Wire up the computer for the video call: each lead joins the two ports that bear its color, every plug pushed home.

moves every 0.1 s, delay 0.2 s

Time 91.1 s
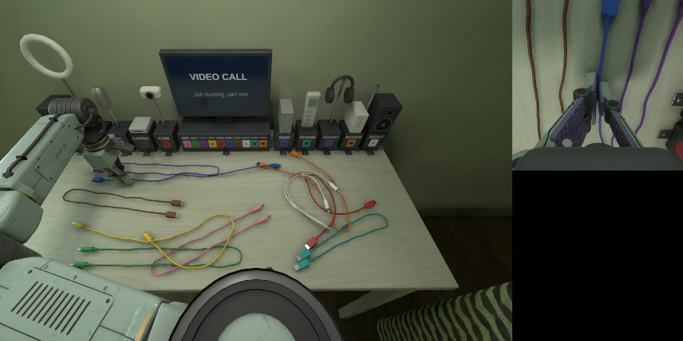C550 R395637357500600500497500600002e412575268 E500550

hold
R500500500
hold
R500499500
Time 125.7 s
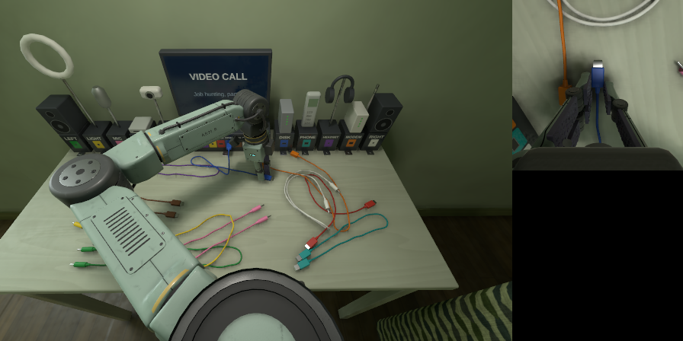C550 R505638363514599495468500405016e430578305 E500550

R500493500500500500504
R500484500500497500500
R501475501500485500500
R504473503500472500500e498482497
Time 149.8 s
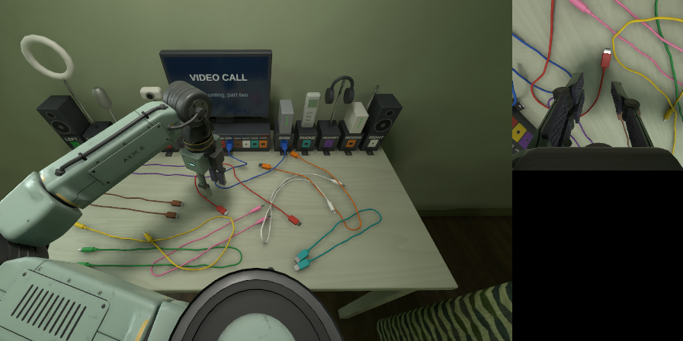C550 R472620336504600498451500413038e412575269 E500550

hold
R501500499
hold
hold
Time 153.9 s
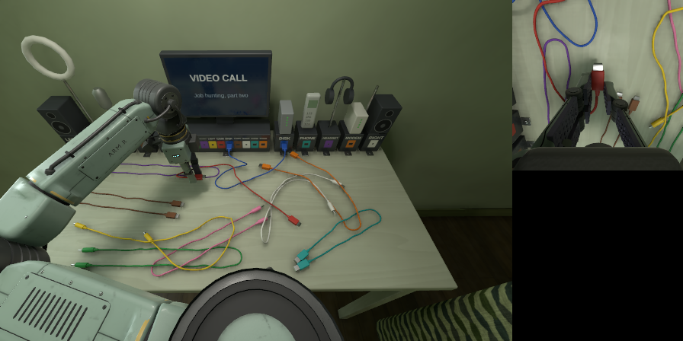C550 R452623350506600500517499401016e412577269 E500550

R474499523500457500500e503495510
R473499523500458500500e503497510
R471499525501457501500e504495512
R469499527501458501500e506493517
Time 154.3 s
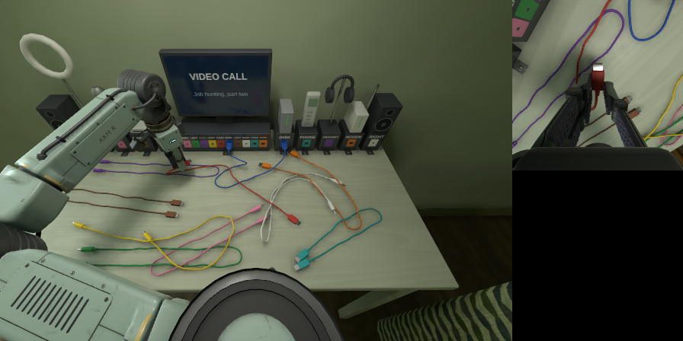C550 R441622360504600504571499430016e413572272 E500550

R468501529500461501500
R467509532500470500500
R470517532501481501500
R483520522501492501500
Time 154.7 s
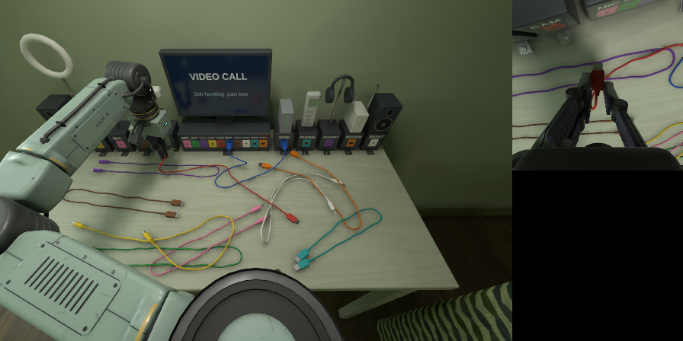C550 R429621372501600505599500483016e416570279 E500550

R494518511
R500511503
hold
R500500500
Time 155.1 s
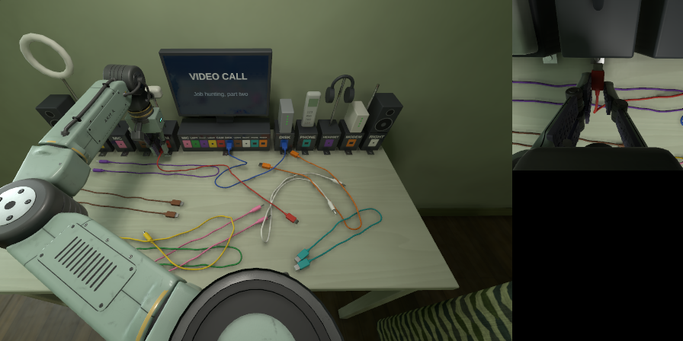C550 R420629381500600506600500501016e419574288 E500550

hold
R500500501500500500490
R500500502
R500501504500499500500
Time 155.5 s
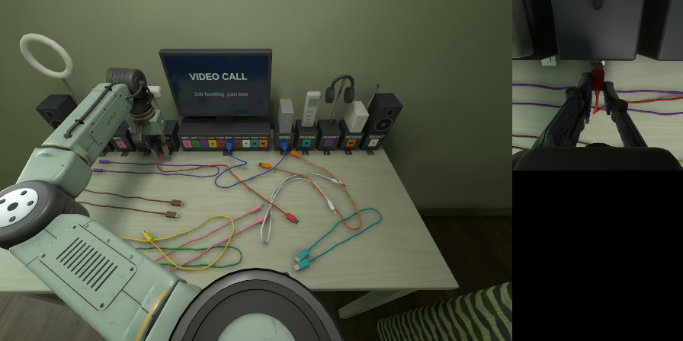C550 R420630381500600506600500501016e419575288 E500550

R500501504
R500500504
R500500504
R500500505e503495506
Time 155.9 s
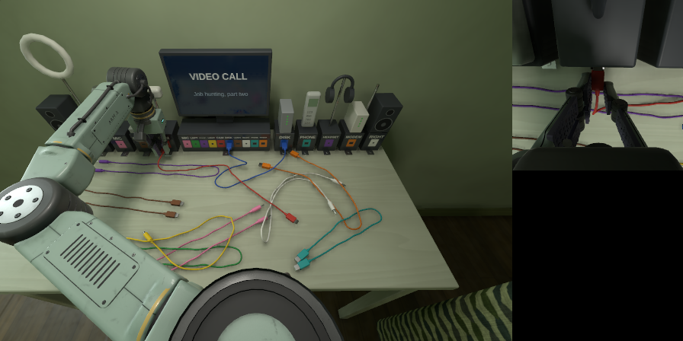C550 R420630383500600506600500502016e420575289 E500550

R500500506e503497505
R500500506501500500500e502499504
R501500508502500500500
R500500509
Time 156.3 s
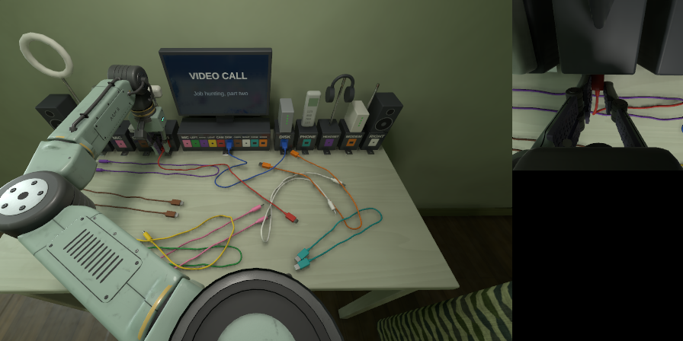C550 R420630385500600505600500502016e421574291 E500550

R500500510503500500500
R501500512
R501500512
R501500512
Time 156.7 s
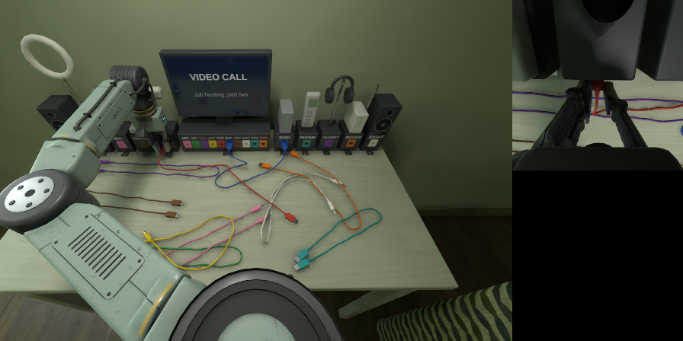C550 R420630386500600506600500502016e422574293 E500550

R500501501501500500500
R500500500502500501500
R500500500502501500500
hold
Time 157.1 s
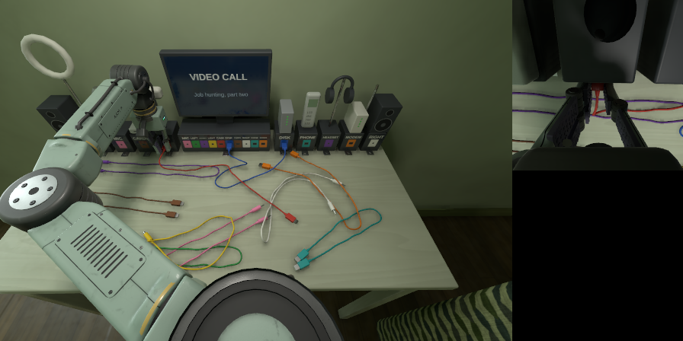C550 R420630386500600505600500503016e422574293 E500550

hold
hold
R501499501502501501510
R501498501502501501506
R501492498
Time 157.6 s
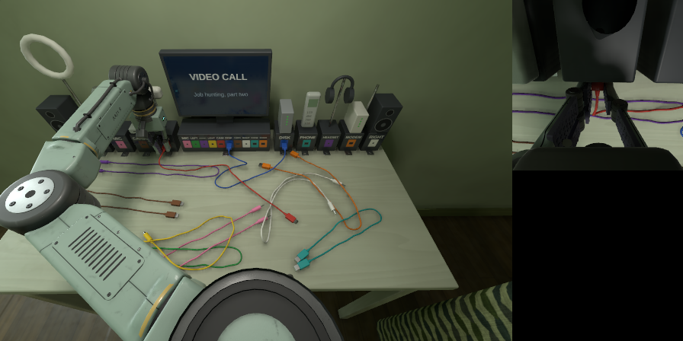C550 R420630386500600506600500502016e422575292 E500550

R501486492501501500517
R506481479500505500500
R515480466500510500500e486489470
R531488463500517501500e486494467
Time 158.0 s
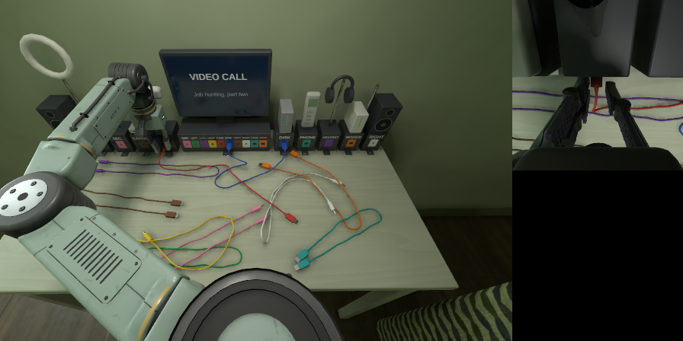C550 R421627385499600508600501501022e420573290 E500550

R546496465499525501500e490499475
R555502468498530500500e494501484
R555504471498532500500e496503489
R553503473499534500500e498505495
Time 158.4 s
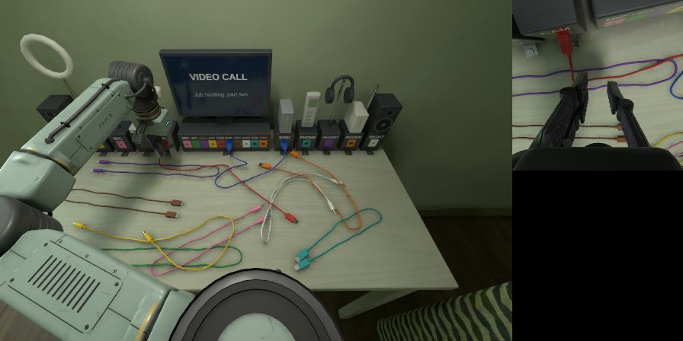C550 R433622371499600508597503477031e415571278 E500550

R553502473499536500500e500504500
R551503474498536500500e501502503
R551503475498537500500
R551502475499537500500
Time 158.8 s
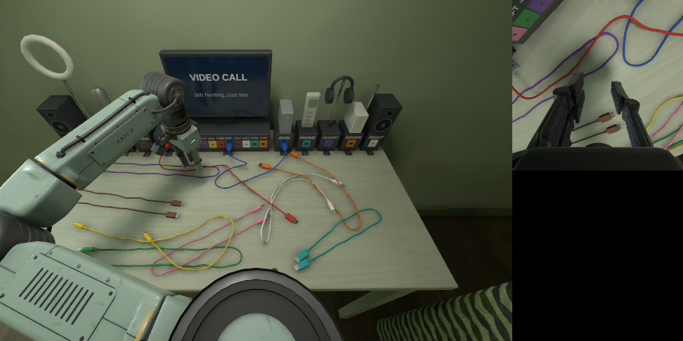C550 R455623359502600507575503434038e414572274 E500550

R551502474499537500500
R549503474499537501500e506500516
R550503475499536501500e509500522
R552503474499535500500e511500525
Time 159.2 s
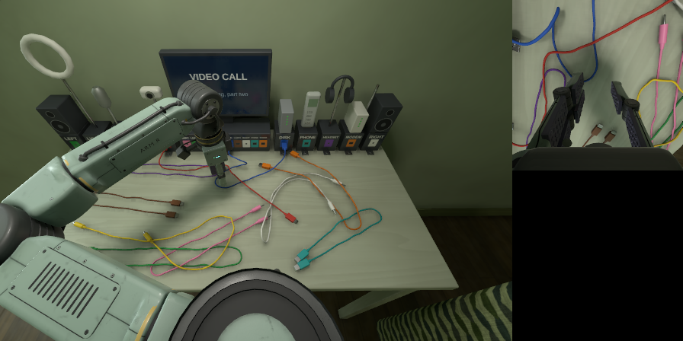C550 R477623348503600504530503405038e415574278 E500550

R553503474499534500500
R554503472499533501500
R555502472499531500500
R553502473499527500500e527499540
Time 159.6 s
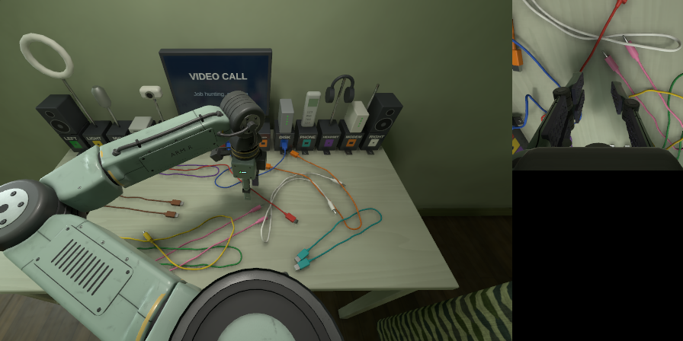C550 R498624337503600501479502402038e420573289 E500550

R548502476499521500500e529496538
R537502482500514500500e523497529
R523501488500507499500e516499517
R510500495
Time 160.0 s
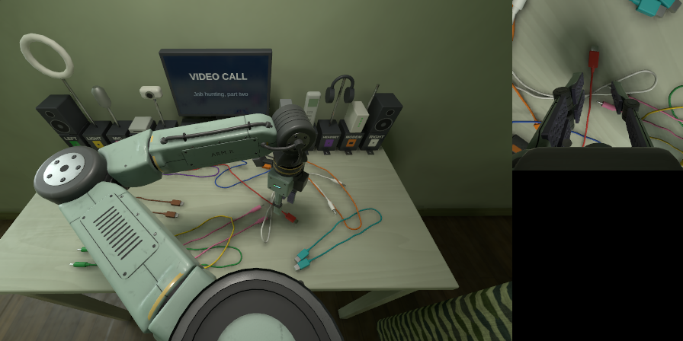C550 R520626326502600500443501418038e431573306 E500550

hold
hold
hold
R497505503499500500490
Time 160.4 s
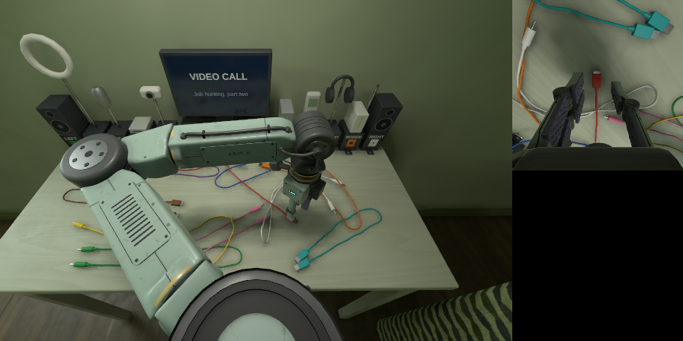C550 R526626323503600500437501422038e436572310 E500550

R494511506498501500500
R491519509
R490523510499502499500
R493523507
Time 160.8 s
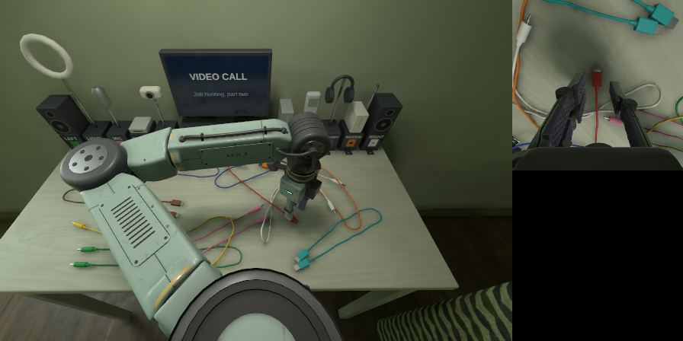C550 R525629324503600498437500422030e435574310 E500550

R497519503
R500512500
R500507499500500500484
R500503500
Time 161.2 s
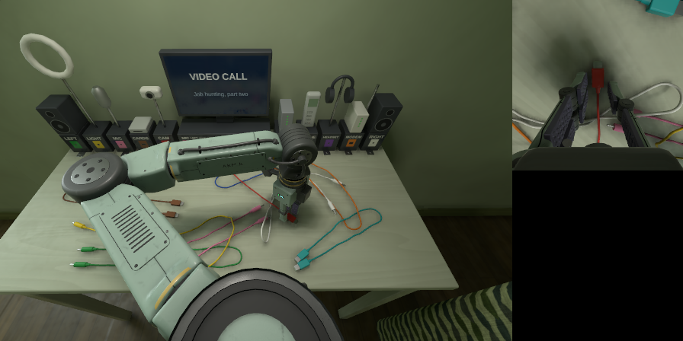C550 R522638327503600497436500423028e432580307 E500550

hold
hold
hold
hold
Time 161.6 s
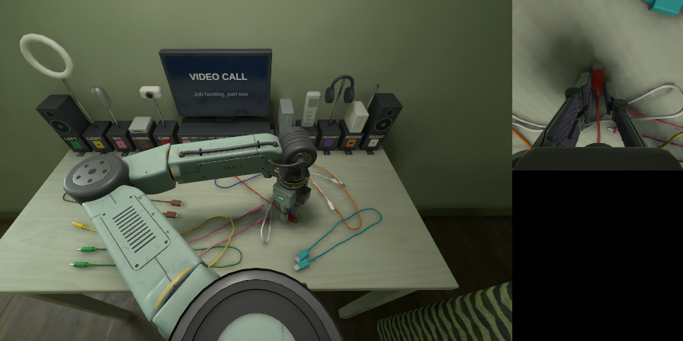C550 R522639327504600497436500423017e432581307 E500550

R500500499500500500494
R500493499
R499483501500498500500e500489500
R494470506500489500500
R488463512500479500500
